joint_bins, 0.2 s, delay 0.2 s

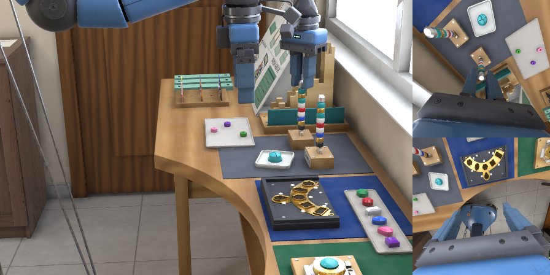R joints -24 30 76 0 -105 -172, 566 -2 227, 1 1 -100, 28 -96 0, 94. L joints 10 37 51 0 -88 51, 634 317 156, -1 0 -100, -88 47 1, 23. Torso joints 830. Base. Camera 804 -1115 553, -25 90 -35, 97 26 -3

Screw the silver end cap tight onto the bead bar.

128 128 128 128 128 128 255 128 128 128 128 128 200 61 128 128 128 128
